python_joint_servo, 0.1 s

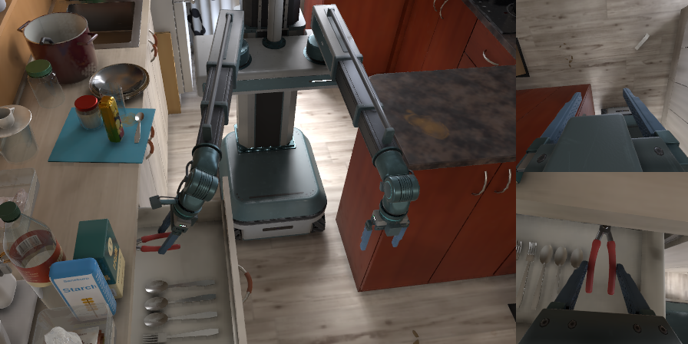R joints 11 154 132 -30 -84 -101, 729 -419 117, 1 -50 -86, -100 -3 0, 54. L joints 0 203 138 0 -90 0, 793 170 85, 0 0 -100, 0 -100 0, 80. Torso joints 494. Camera 1417 -270 1125, -66 10 -74, 13 99 2
right.servo_j([0.190, 0.154, 0.132, -0.516, -1.460, -1.763])
right.gripper.move(0.054)
left.servo_j([0.000, 0.203, 0.138, -0.001, -1.568, 0.000])
left.gripper.move(0.080)
torso.move(0.494)

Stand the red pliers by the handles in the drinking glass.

right.servo_j([0.189, 0.154, 0.132, -0.518, -1.460, -1.762])
right.gripper.move(0.044)
